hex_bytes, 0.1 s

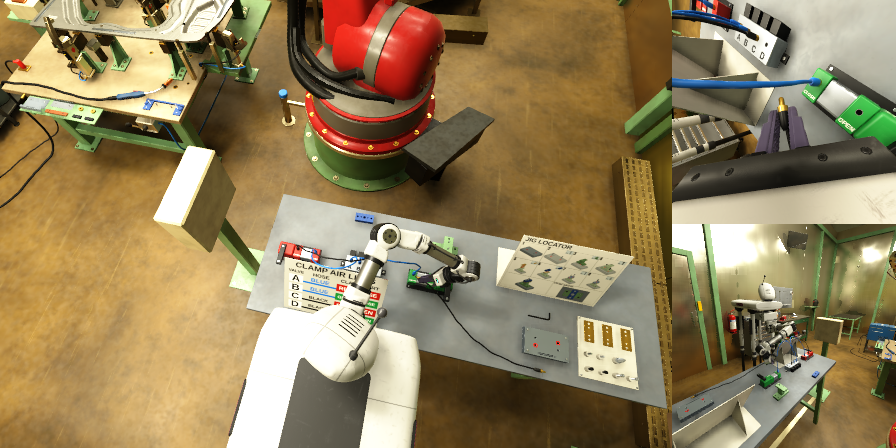R 339 1463 376, -64 77 6, 68 53 51, 13. Base. Camera 1615, -2 92 40, 100 2 0

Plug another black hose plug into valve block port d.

8AE8B479B7DE7338E1FF1800800800
